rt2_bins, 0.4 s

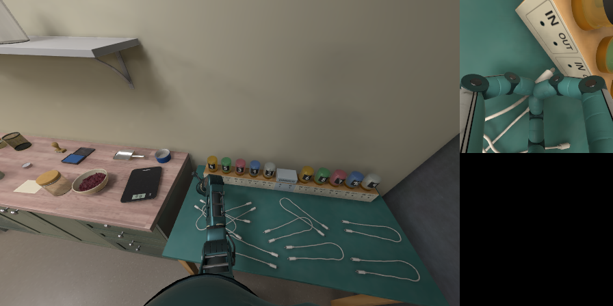R 624 -148 58, 47 -38 -80, -25 -92 30, 0, tips 0 -10 137, 4 2 133, -9 5 137. Base. Head -23 43. Camera 106 -32 801, 68 -28 -68, -39 -92 0

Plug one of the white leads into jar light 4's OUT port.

0 142 124 114 125 126 152 248 128 128 128 128 128 128 128 128 128 128 128 128 128 128
